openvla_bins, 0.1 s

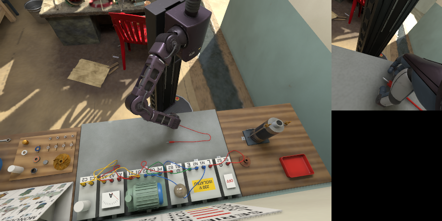R 26 76 1115, -20 51 84, 28 -79 55, 21, tips 14 16 91, 14 63 91, 5 36 61, -8 33 53, -18 33 47. Base. Camera 1026, 3 -45 -89

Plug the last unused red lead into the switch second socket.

128 127 127 128 128 128 66 128 128 128 128 128 128 128 128 128 128 128 128 128 128 128 128 128 128
